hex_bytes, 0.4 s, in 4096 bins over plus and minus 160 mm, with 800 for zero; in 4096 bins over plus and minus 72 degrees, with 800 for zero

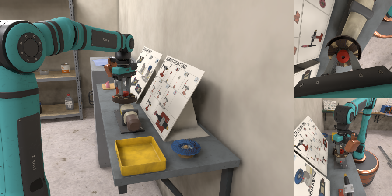R -105 327 1081, 1 100 -1, -64 0 -77, 36. Camera 445, 0 31 95, 100 0 0

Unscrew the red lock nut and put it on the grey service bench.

8007FA7FC8078002B0FF5
